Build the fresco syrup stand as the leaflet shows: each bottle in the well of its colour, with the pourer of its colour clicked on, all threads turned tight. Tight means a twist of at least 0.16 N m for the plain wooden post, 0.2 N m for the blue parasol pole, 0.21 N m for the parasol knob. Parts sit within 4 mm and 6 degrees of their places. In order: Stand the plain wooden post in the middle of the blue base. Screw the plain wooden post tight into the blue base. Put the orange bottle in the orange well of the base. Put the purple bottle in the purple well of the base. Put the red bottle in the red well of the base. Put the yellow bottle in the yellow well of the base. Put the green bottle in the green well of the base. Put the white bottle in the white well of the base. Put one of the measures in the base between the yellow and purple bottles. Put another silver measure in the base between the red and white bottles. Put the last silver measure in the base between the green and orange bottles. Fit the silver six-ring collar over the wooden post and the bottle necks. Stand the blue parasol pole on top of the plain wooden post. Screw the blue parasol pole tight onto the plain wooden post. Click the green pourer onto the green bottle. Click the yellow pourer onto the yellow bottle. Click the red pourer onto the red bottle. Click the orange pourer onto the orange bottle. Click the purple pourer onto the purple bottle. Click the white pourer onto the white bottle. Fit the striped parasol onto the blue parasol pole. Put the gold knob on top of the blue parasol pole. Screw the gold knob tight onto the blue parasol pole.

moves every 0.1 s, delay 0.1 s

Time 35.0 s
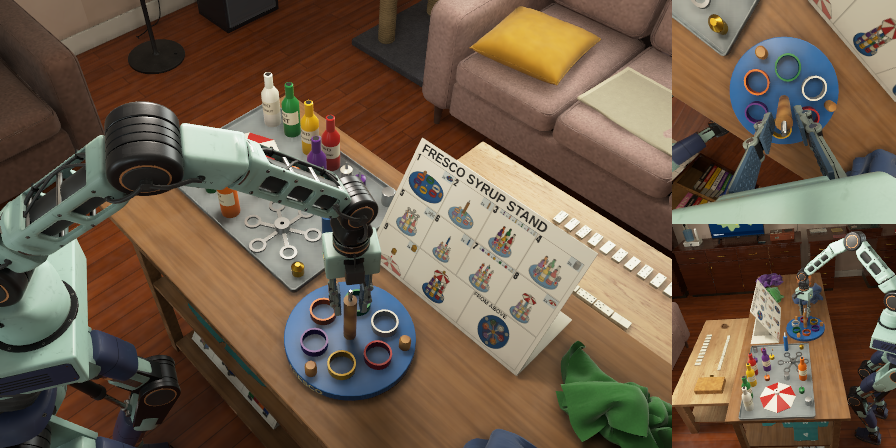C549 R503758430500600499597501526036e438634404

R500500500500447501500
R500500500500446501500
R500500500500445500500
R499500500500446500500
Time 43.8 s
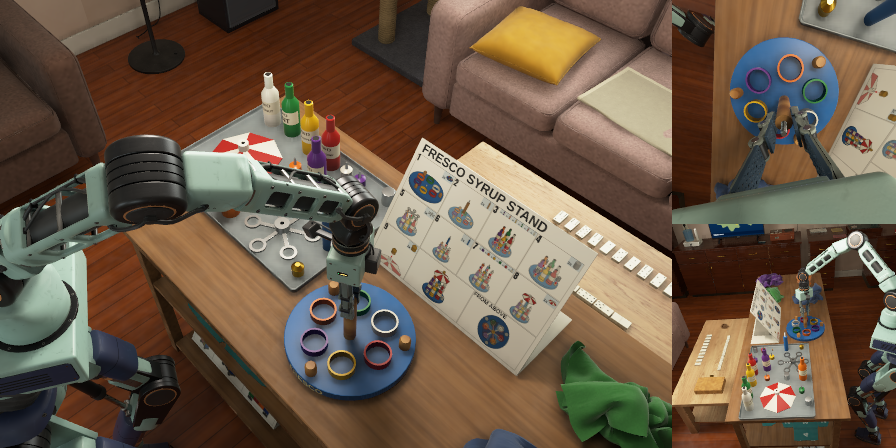C549 R503757430500600499529501596024e440638394

hold
R500501499
R500503499500504500500
R500503499500522500500
R500503499500542500500
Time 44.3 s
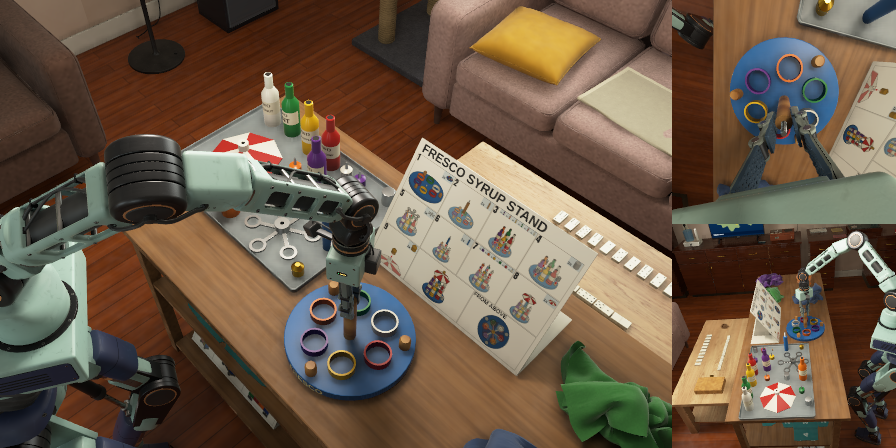C549 R503757430500600499535501594024e440638394

R500503499500551500500
R500503499500553500500
R500503499500552500500
R499503499499553499500
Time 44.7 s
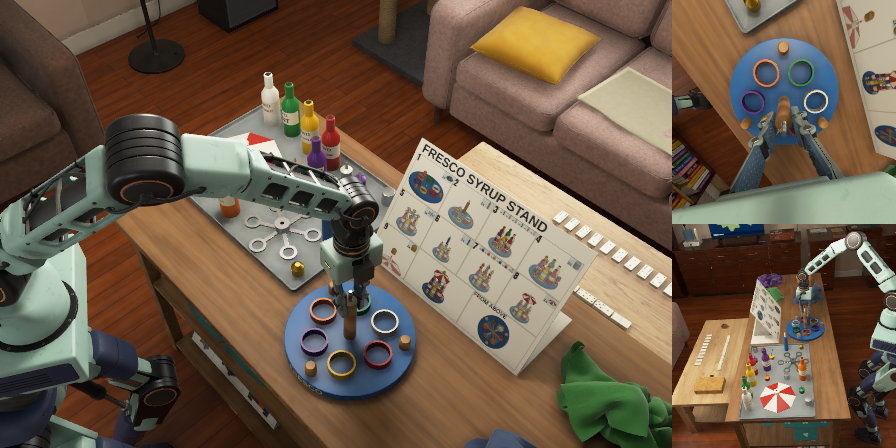C549 R503758430499600500590501544024e439635400

R499503499499552499500
R500503499500552500500
R500503499500552500500
R499503499499552500500
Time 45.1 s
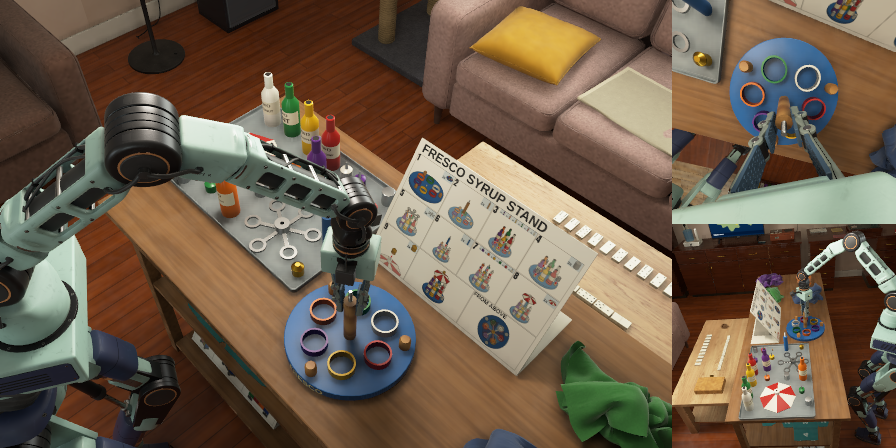C549 R503758430500600500595500468024e438633407

R499502500499553500500
R499502500499554500500
R500502500500553500500
R500502500500552500500
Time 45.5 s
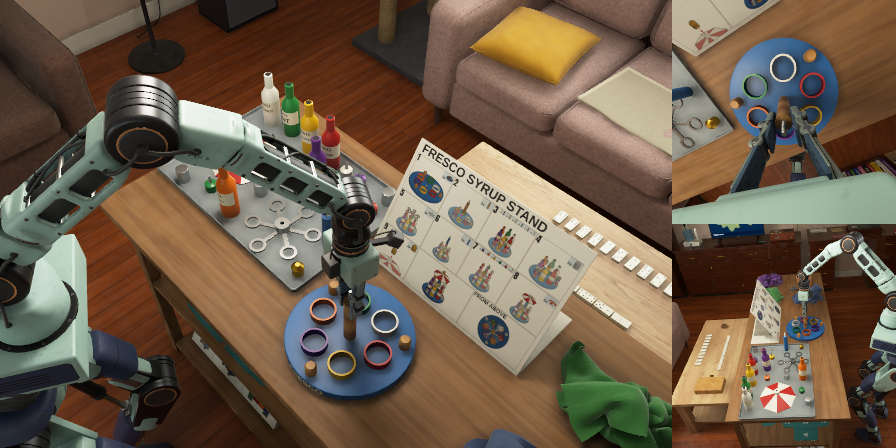C549 R503758430500600500535500406024e436632416

R499502500499553500500
R499502500500553500500
R499502500500552500500
R499502500500552500500
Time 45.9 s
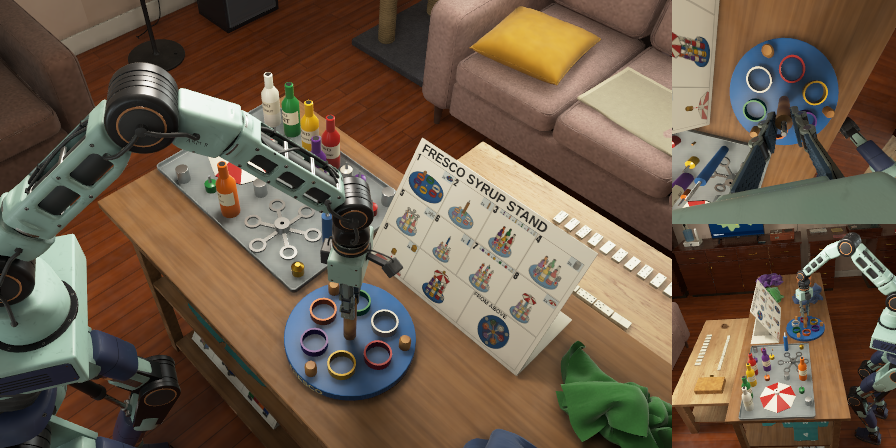C549 R503758430500600500467500406024e435633422

R500502500500553500500
R500502500500552500500
R499502500500552500500
R499502500499552500500
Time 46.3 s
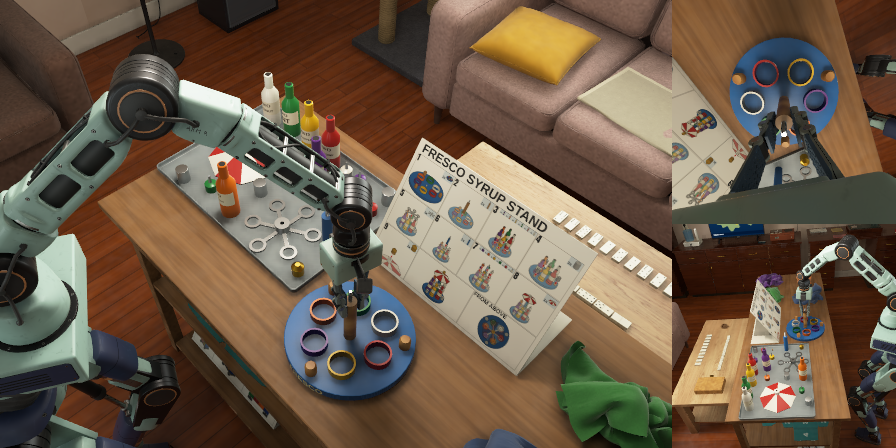C549 R503758430500600500410500457024e434634429

R499502500499552500500
R499502500500553500500
R499502500500554500500
R499502500500555500500
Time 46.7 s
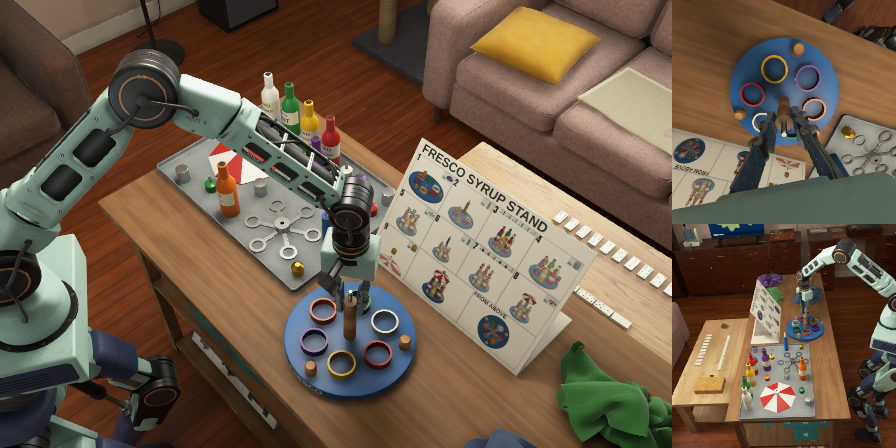C549 R503758430500600500406500533025e432636437

R500502502500553500500
R501502502500551500500
R500502500500536500500
R499501500500519500500
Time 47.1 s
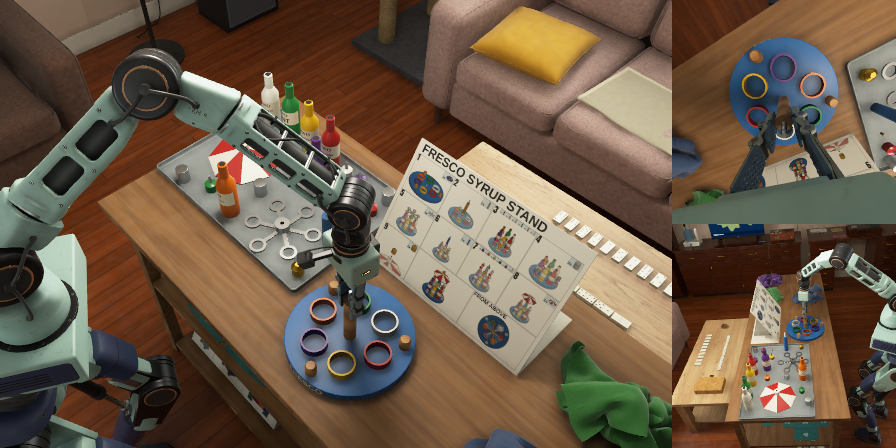C549 R503758430500600500455500589025e431640444

hold
R500501501499504500500
hold
hold
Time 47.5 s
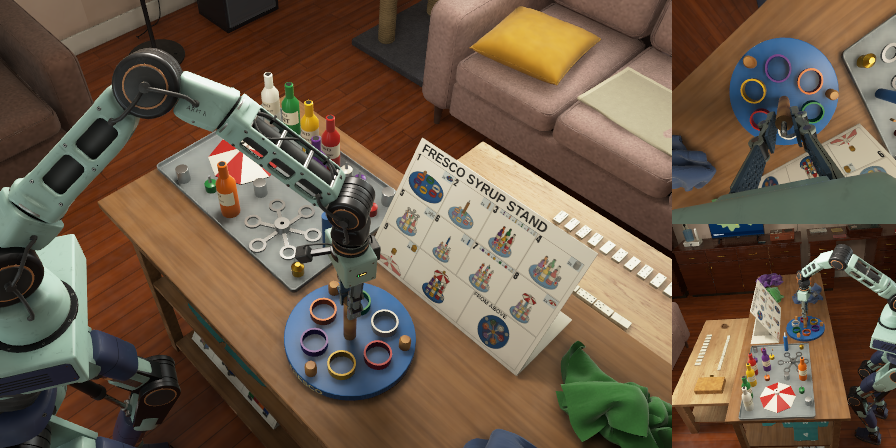C549 R503758430500600500461500592024e431640445

hold
R500501500500501500512
hold
hold
hold
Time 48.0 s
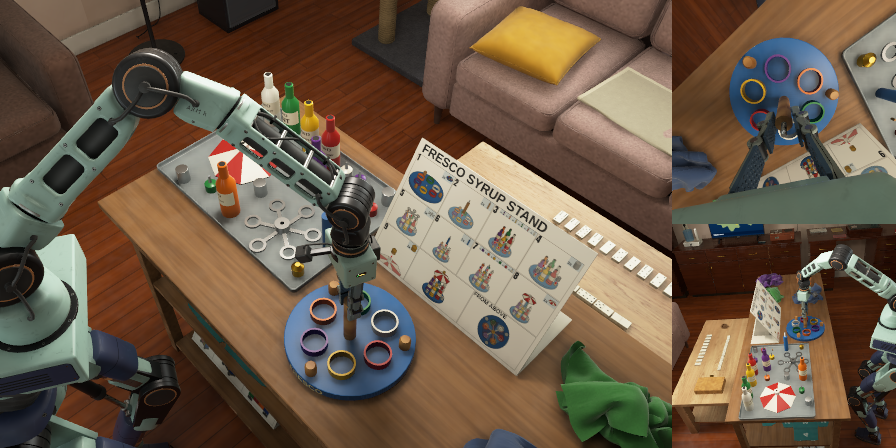C549 R503758430500600500462500592032e431640445

R500500500
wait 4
R500501500
hold
hold
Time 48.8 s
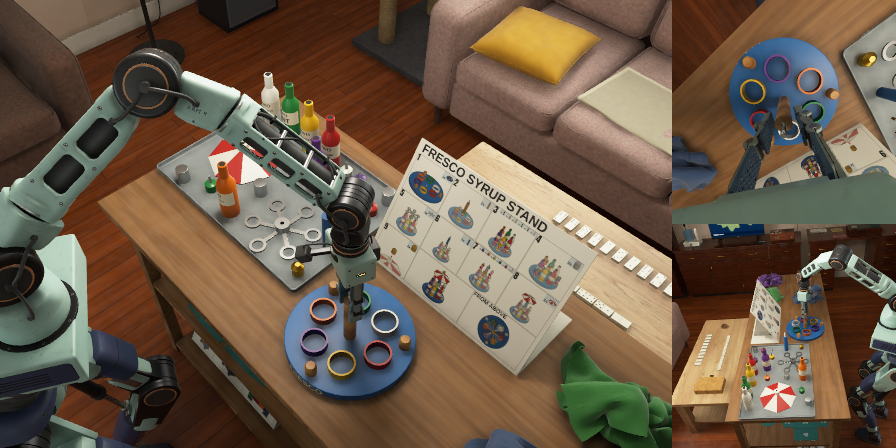C549 R503758430500600499462501592037e431640445

hold
R500488500
R500475500
R499461500
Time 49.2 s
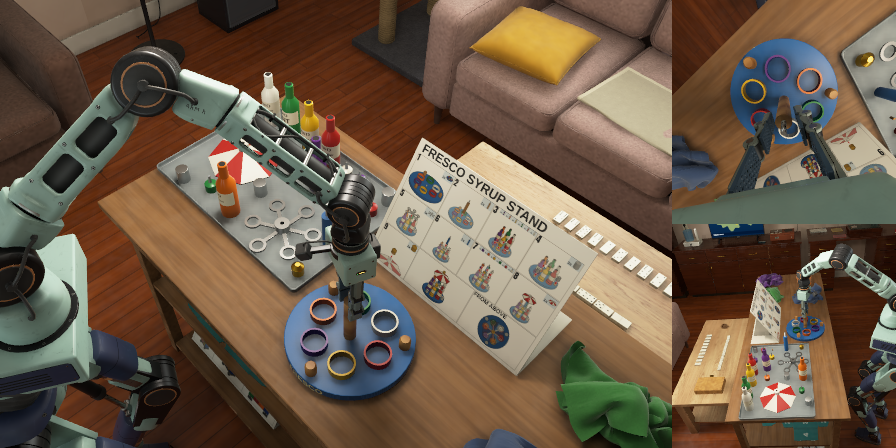C549 R503755430500600499462501593036e430639445

R495454501
R485457506500496501500
R473468513500490501500
R469481524500484500500
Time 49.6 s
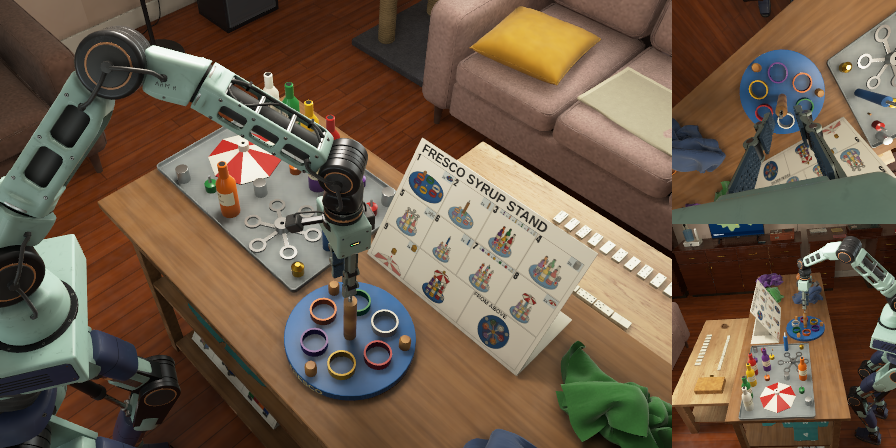C549 R496735433500600500456500590036e418627443

R469493532500481500500
R471500536499479501500
R473501536499479501500
R474502535500480501500
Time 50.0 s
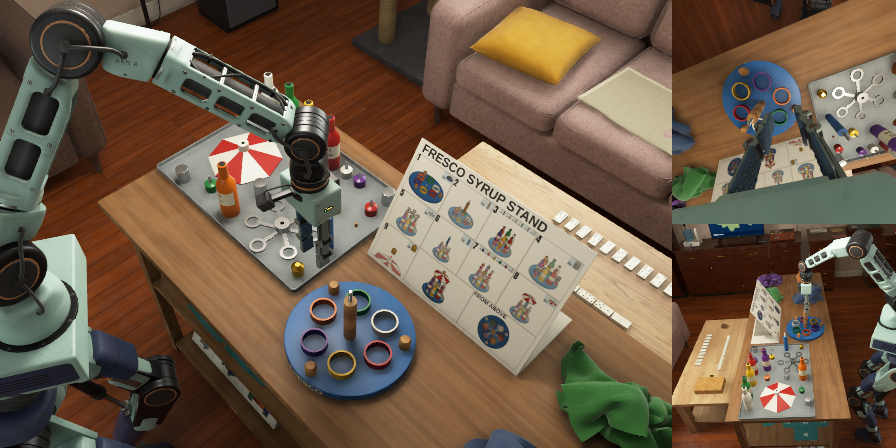C549 R485734445500600499433501574036e409621444

R473503535500480501503
R474503536501479500500
R474503536501479500500
R475504535500479500500
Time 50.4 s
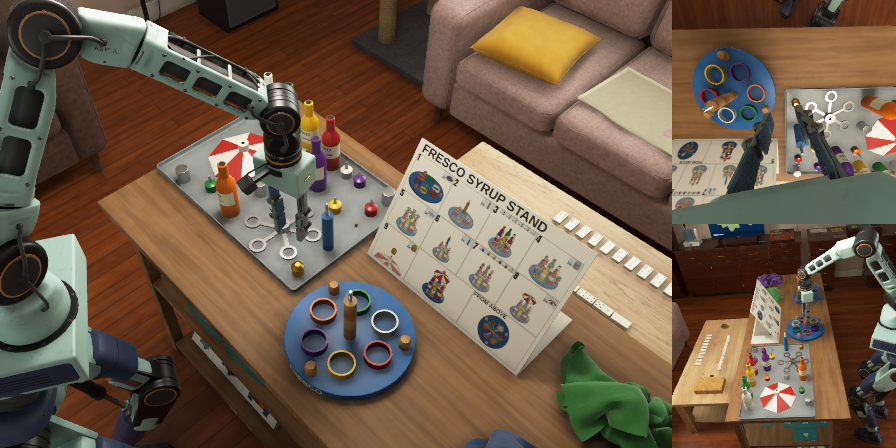C549 R473735461501600500413501550040e401618445

R474504537500479501500
R474504537500480501500
R474504535500479500500
R474504536501479500500
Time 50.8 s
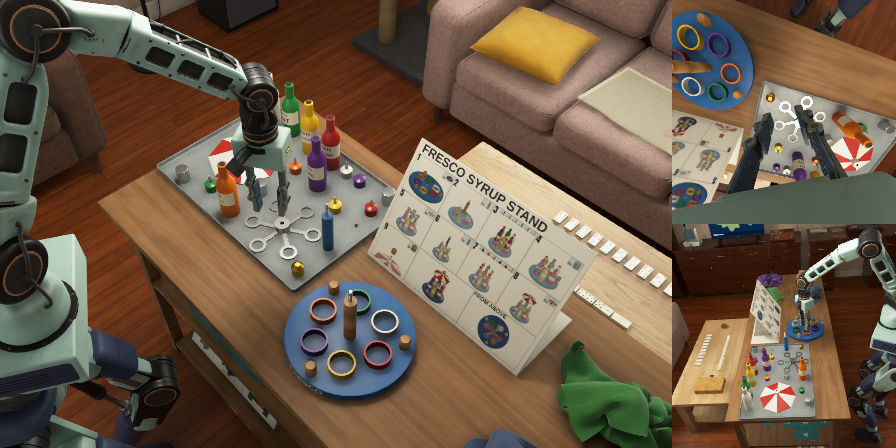C549 R460737479501600499401501516039e394617448

R474504536501479500500
R475504536500479500500
R474504536500479501500
R475504535500480501500
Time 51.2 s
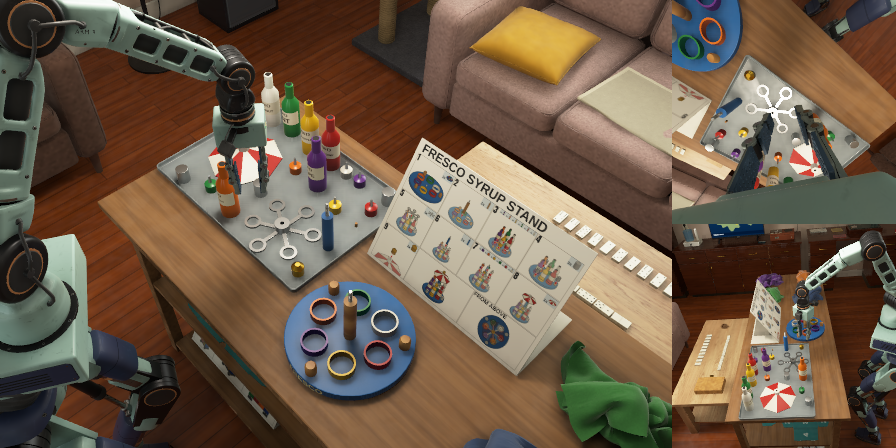C549 R450738492501600499401501487040e391617450

R475505535500480500500
R475504536501479500500
R476504534501480500500
R479504528500484500500
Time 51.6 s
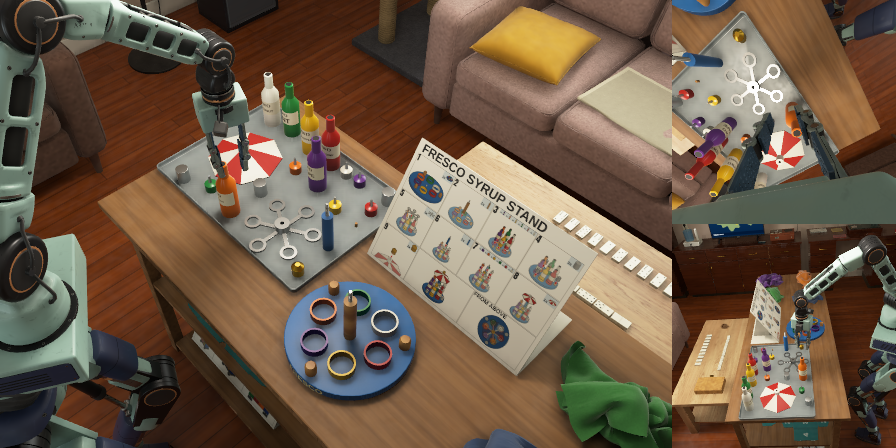C549 R439740508500600500410500457040e389620455

R482503523500487500500
R488502516501490501500
R493501510501494501500
R498500505
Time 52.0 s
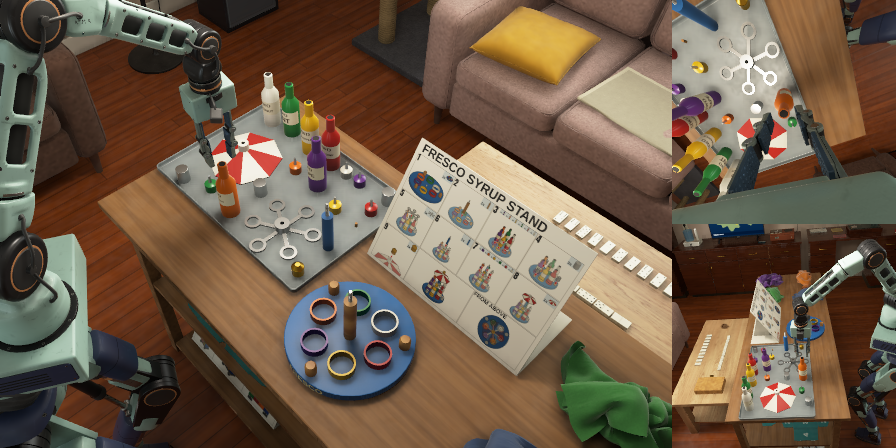C549 R432742517500600500420500441040e387622459

R499500502500499500500
hold
hold
hold
R501511499
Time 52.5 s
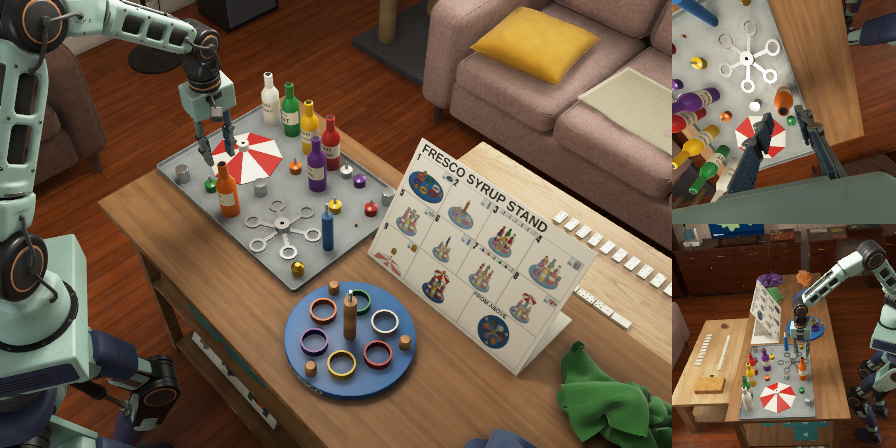C549 R431742518500600500420500440040e387622459

R501521499
R501525499
R500521500
R500516499
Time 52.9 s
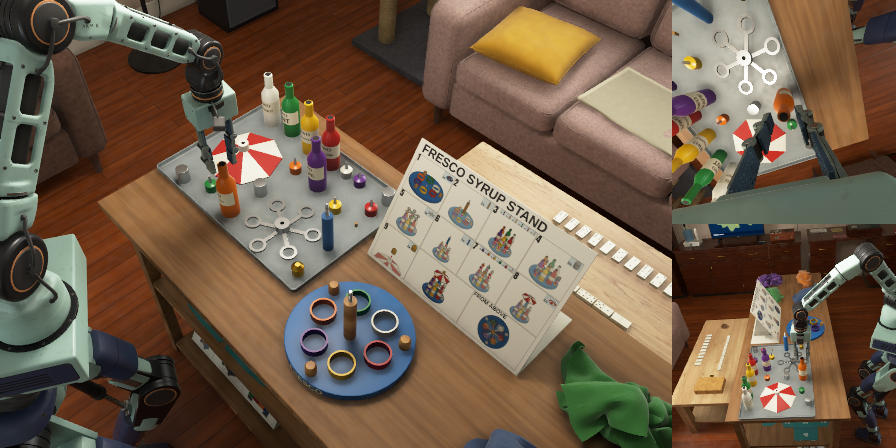C549 R432749517500600500420500440040e389625462

R500511500
R500506500
hold
hold
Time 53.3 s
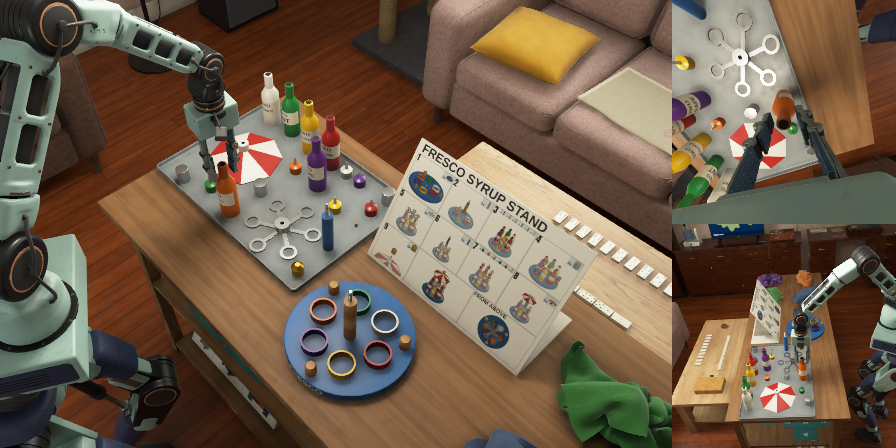C549 R432754517500600500420500440039e390627464

R500500500501500500460
hold
hold
hold
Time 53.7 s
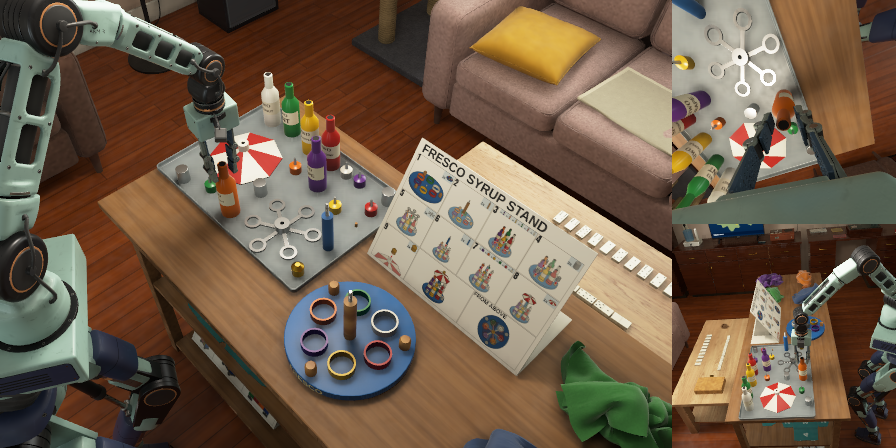C549 R432754517500600500420500440033e390627464

hold
hold
hold
hold
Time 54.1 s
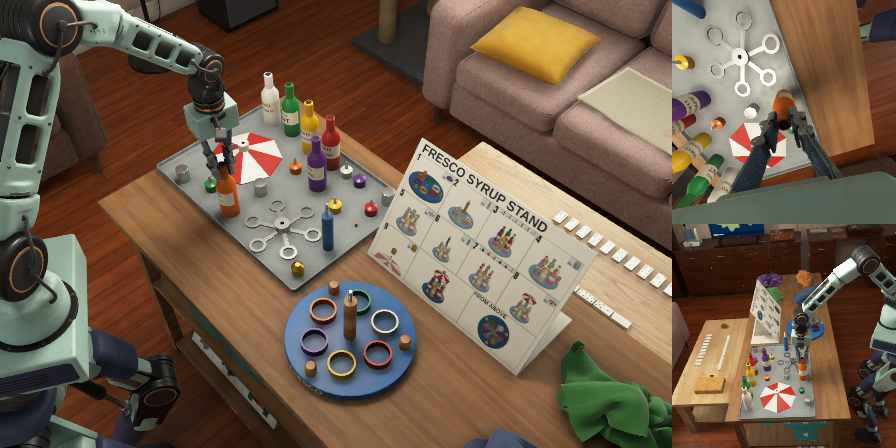C549 R432754517500600500420500440020e390627464

R503491496500499500500
R507483490500497500500
R516481478500493500500
R525484467499489500500
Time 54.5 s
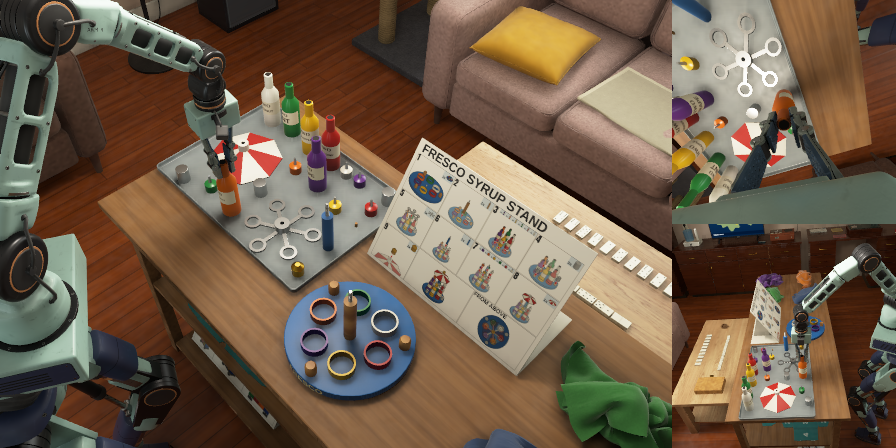C549 R433750515500600501421500438020e390625462

R530488461500487500500
R532490458500486500500
R532491458499486500500
R532492458499486500500
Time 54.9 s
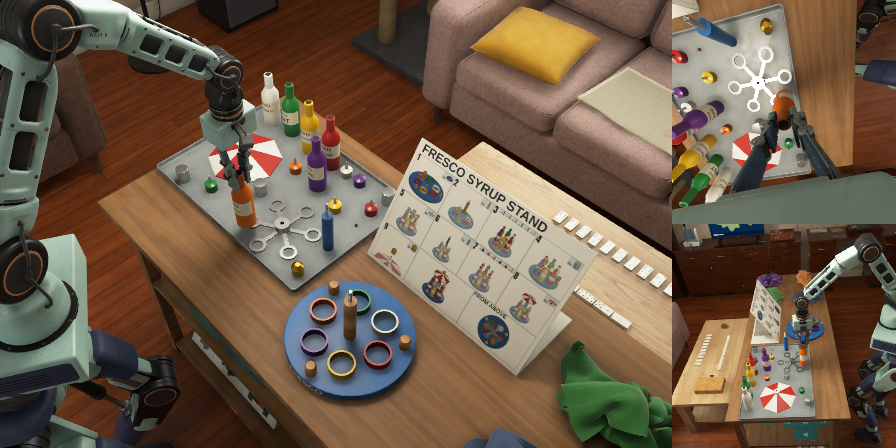C549 R445745499500600501434501425020e396619451

R532494458500486500500
R531494458500486500500
R532494458499486500500
R531495458499486499500
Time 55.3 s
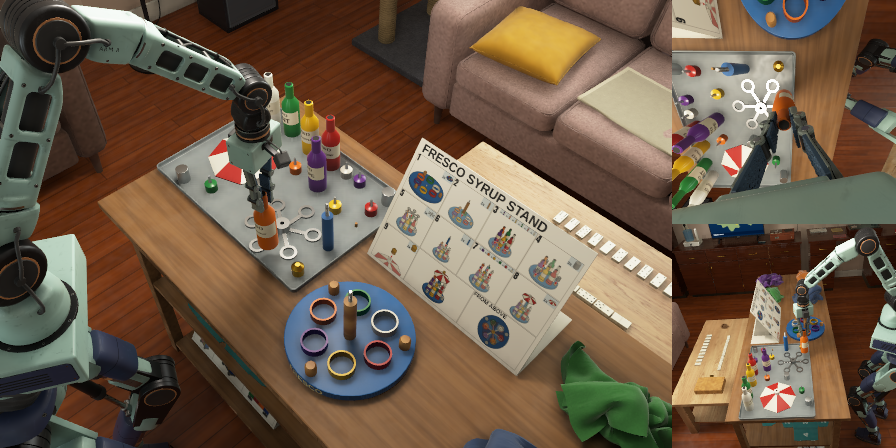C549 R460742481499600501452501412020e403617442

R531496458500486499500
R531496458500486500500
R532497458499486500500
R532499458499486500500
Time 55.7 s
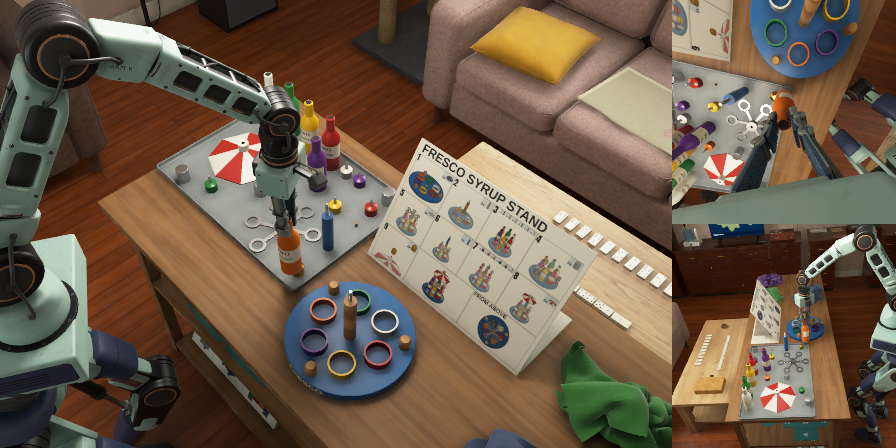C549 R475739460499600501474501403020e412617432

R529501462499487500500
R524504468500489499500
R516508478500492499500
R510509487500495499500
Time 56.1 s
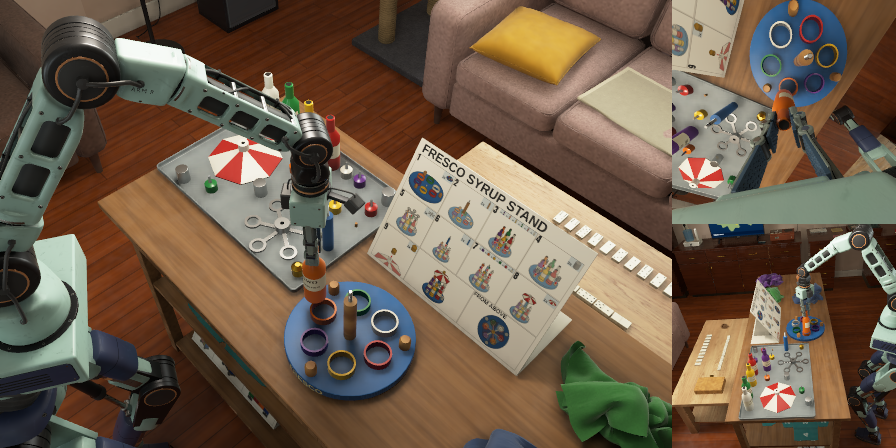C549 R486740446499600500491500400020e417619427

R505506494
hold
R500499500
hold
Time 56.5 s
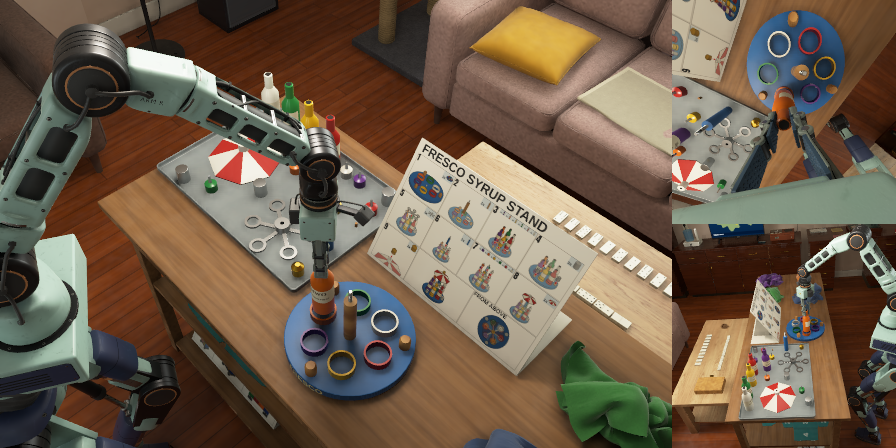C549 R489743442500600500495500400020e420621426

R500500500
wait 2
R500502501499500501500
R500503501
R500505501
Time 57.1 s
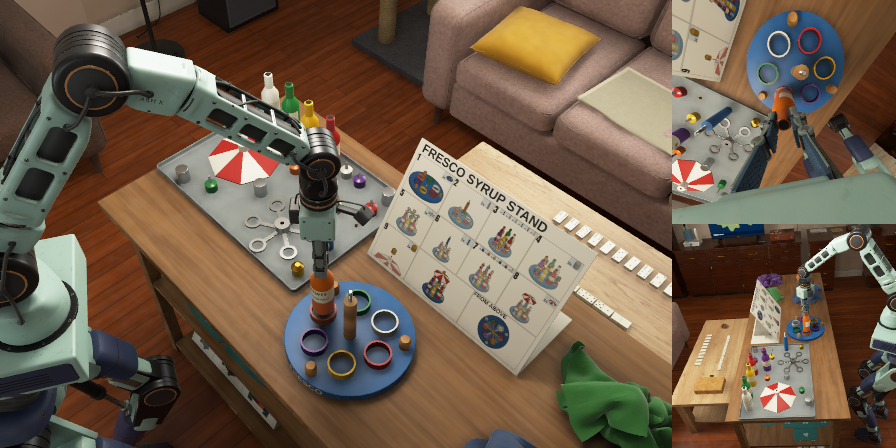C549 R489743443499600500495500400020e420621427

R500506500
R500507500
R500507499
R500509500
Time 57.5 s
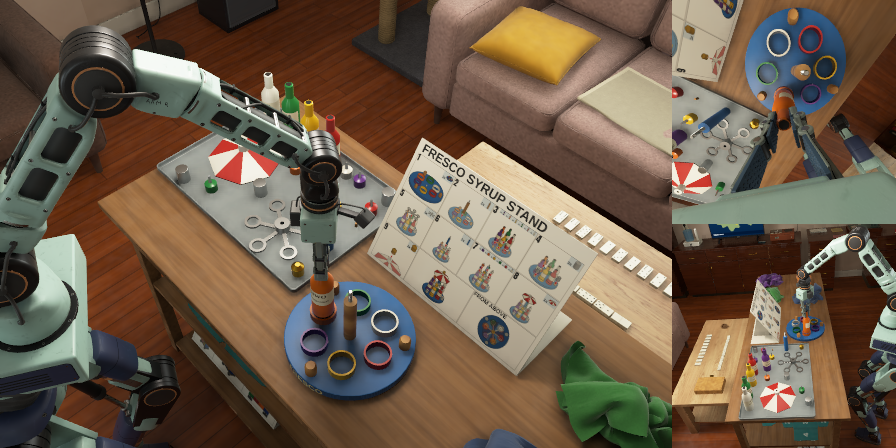C549 R489746443499600499495499400020e422622427

R500511500
R500510500
R500506500
R500503500
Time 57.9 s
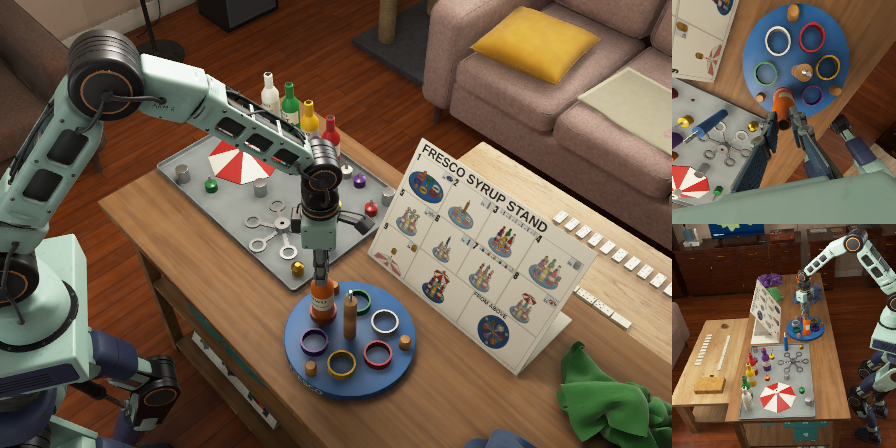C549 R489750443499600499495499400020e424624428

hold
hold
R500502500500500500518
hold
hold
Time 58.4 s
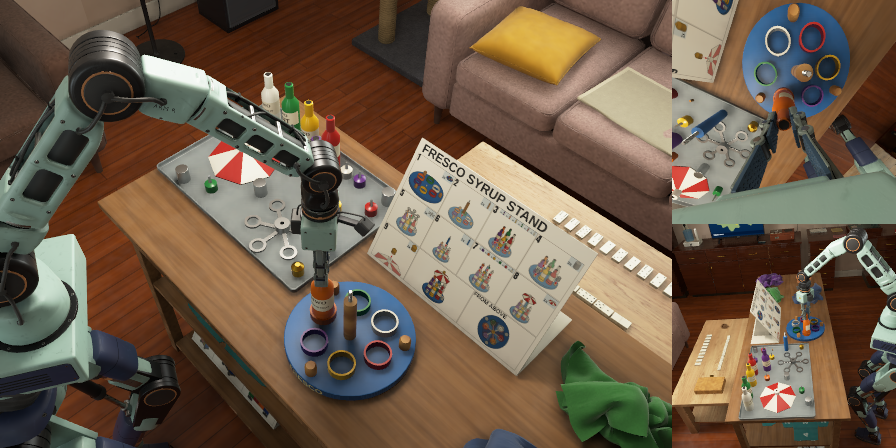C549 R489750443499600500495500400021e424624428

hold
hold
hold
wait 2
R500489500
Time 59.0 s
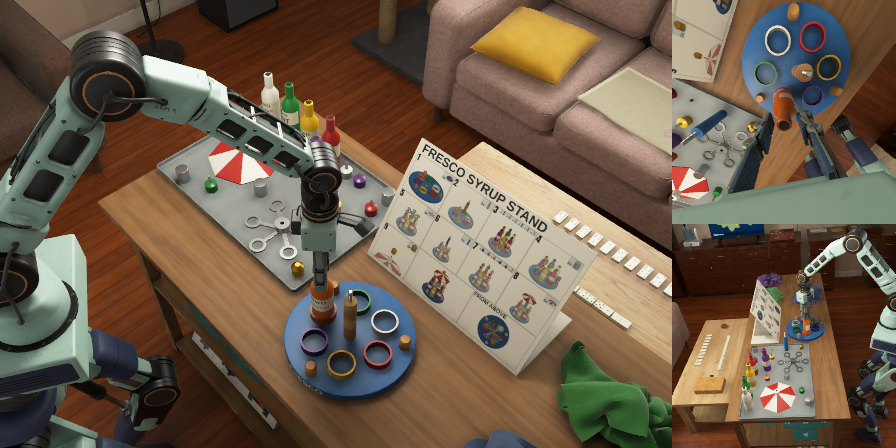C549 R489751443499600500495500400039e424624428

R500476501
R500462501
R500456505500498500500
R498469524500493499500
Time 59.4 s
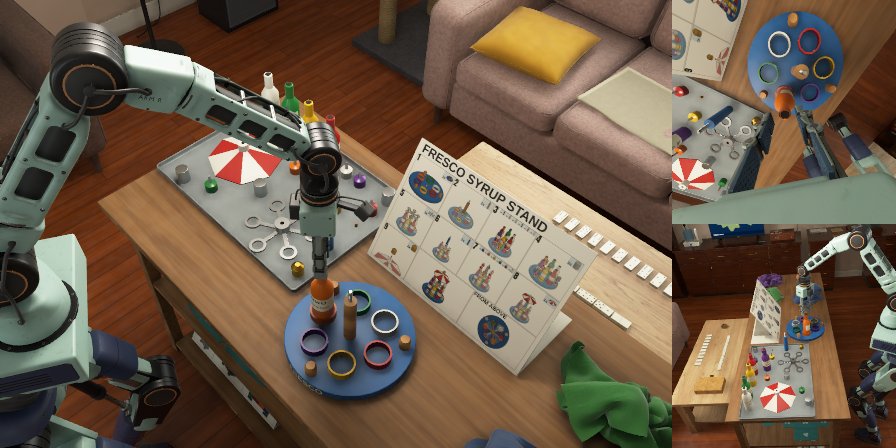C549 R489738443499600500496500400038e420620426

R497486544500488498500
R496500554499486498500
R496504554500486498500
R497505555501485498500
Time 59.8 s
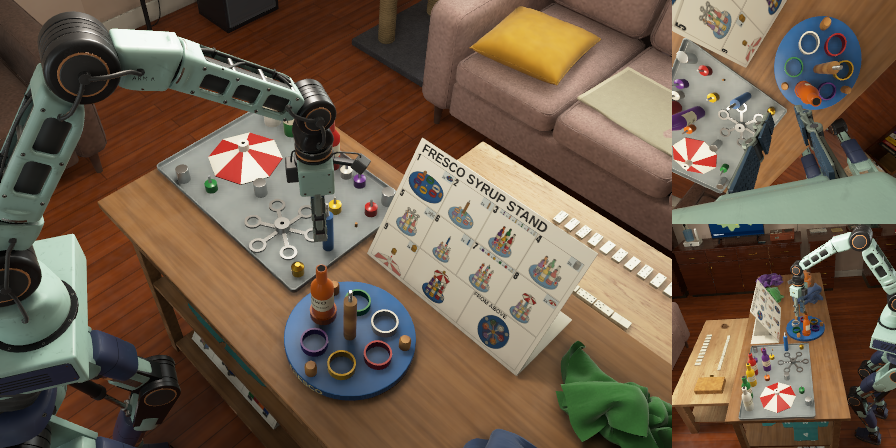C549 R488733462502600499513499401039e416619430

R497506555501485498500
R496507555501485497500e501512524
R496506554501486497500
R496506553502486497500
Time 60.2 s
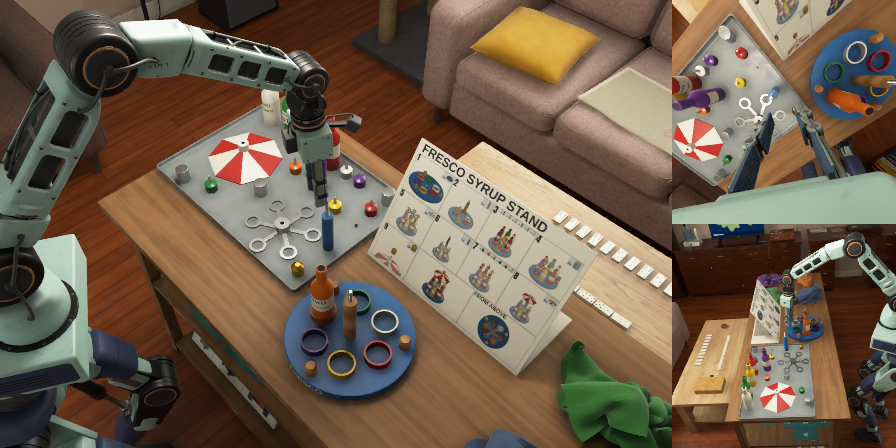C549 R486735486505600501536499407039e417624440

R497506554502485498500
R497506555502485498500
R496506554502486498500
R496506553502486497500
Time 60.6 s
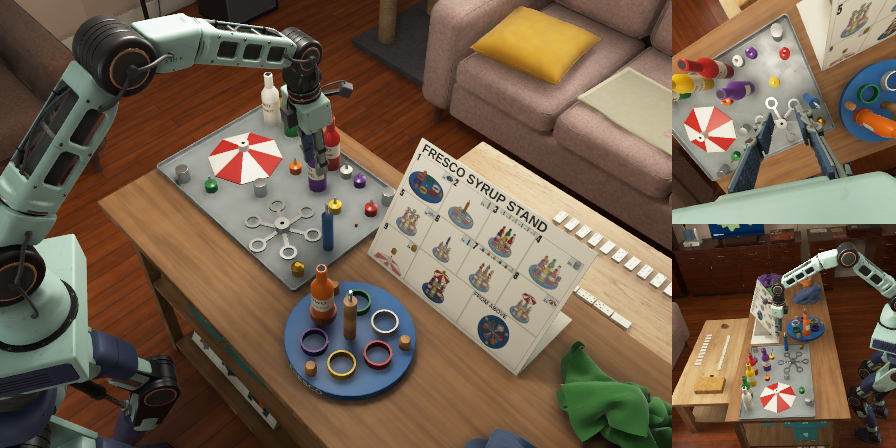C549 R484738510507600504555500417039e419632451

R497505551502486497500
R497505544502488498500
R498504537502490499500
R498503526502493499500
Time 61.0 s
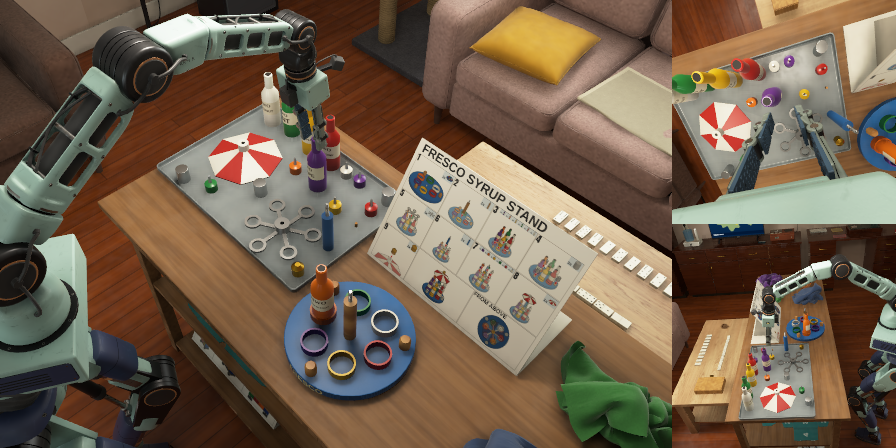C549 R482740533509599508572499430039e421646462

R499502516502496499500
R499500508
R500500502
R500500500500500500500
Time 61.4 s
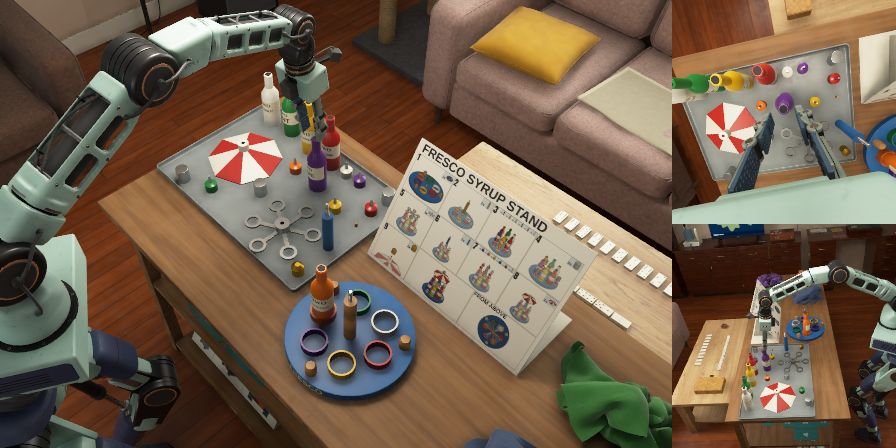C549 R482741537509599510574500433039e421649464

hold
hold
R502511502
R503522504
R503526504
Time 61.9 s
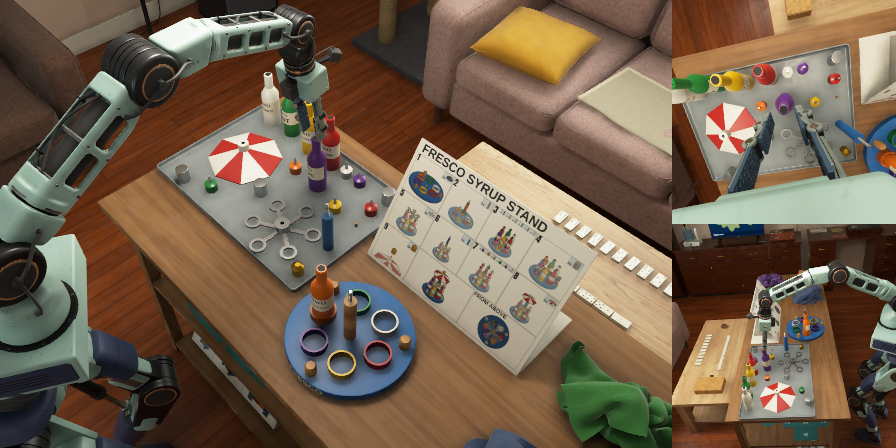C549 R482744538509599510574500433039e423652465

R503521503
R502515501
R501512501
R500506500
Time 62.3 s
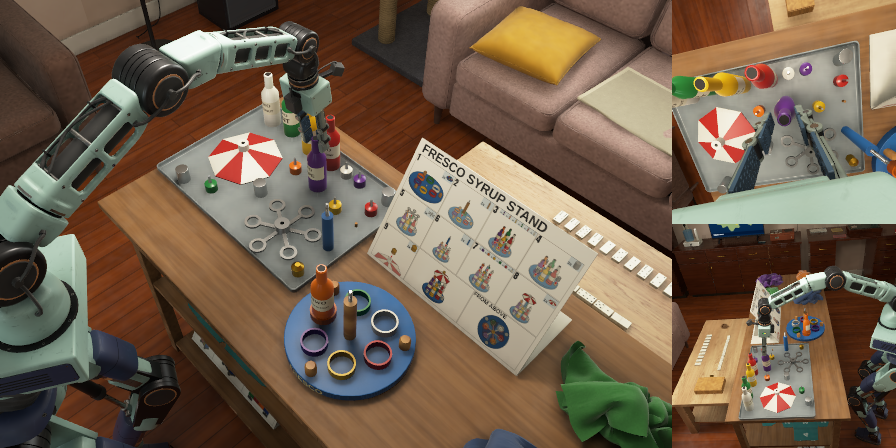C549 R483752539509599510574500433039e424656467

hold
hold
R500500500500500500461
hold
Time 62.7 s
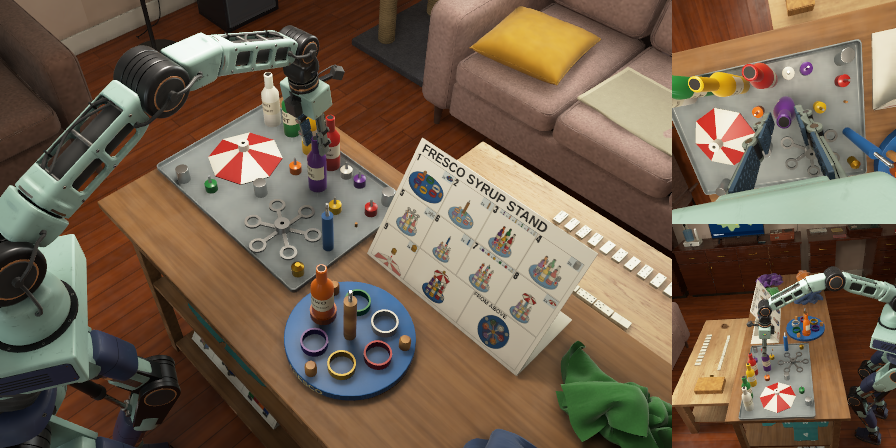C549 R483754539509599510574500433038e424656467

hold
hold
hold
hold
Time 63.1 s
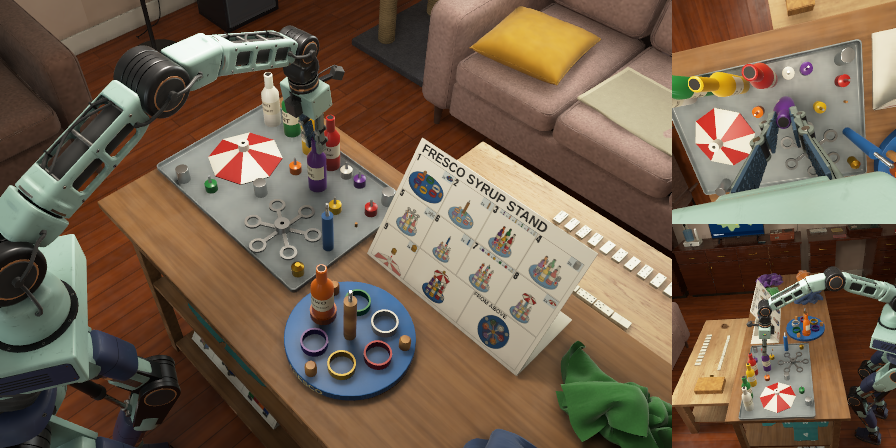C549 R483754539509599510574500433021e424656467

hold
hold
R499488498
R497477494
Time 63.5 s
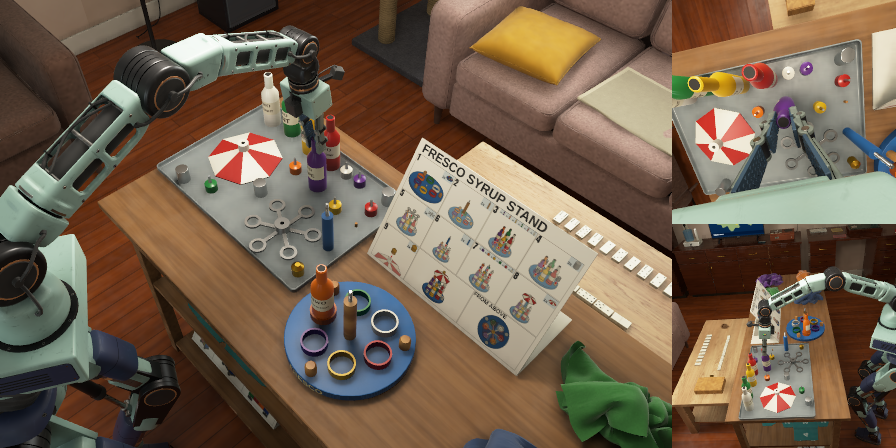C549 R483753538509599510574500433020e423655467

R491472480500502500500
R484475466500503500500
R480479456500504500500
R478487453499505501500
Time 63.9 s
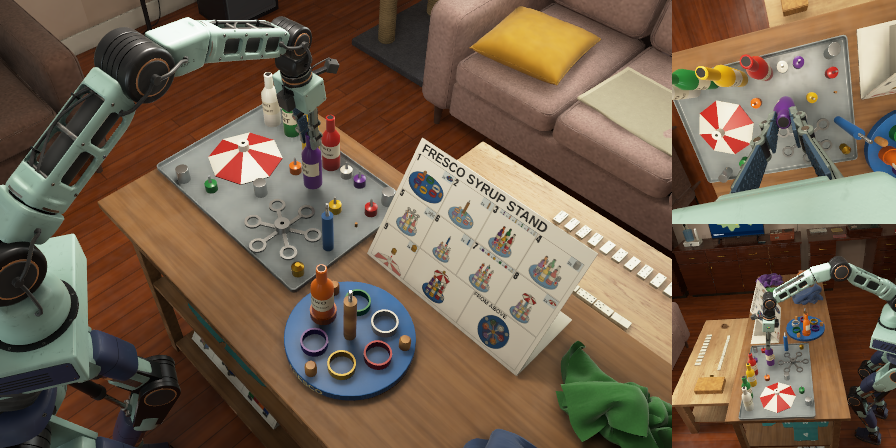C549 R479743530510599510573500431020e420642460

R477494450499505501500
R476496450499504501500
R477497450499504501500
R478499450499505501500
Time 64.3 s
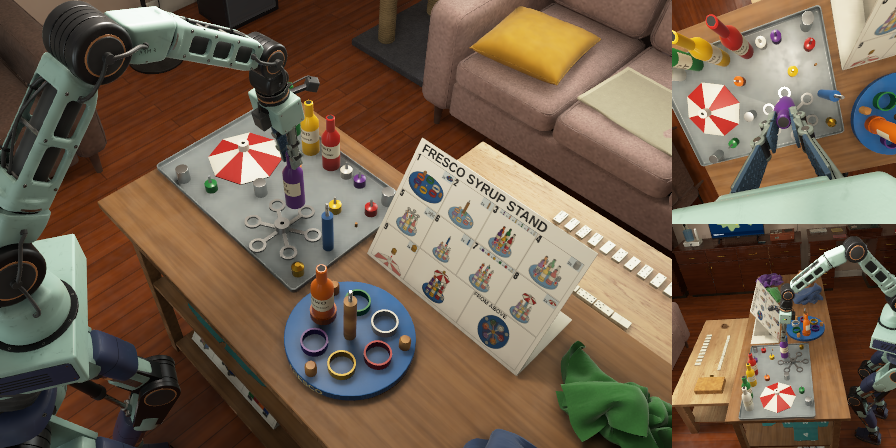C549 R470739509511599510568500426020e411624447

R479500449499506501500
R481499449499506501500
R484499448499505501500
R487499447499506501500
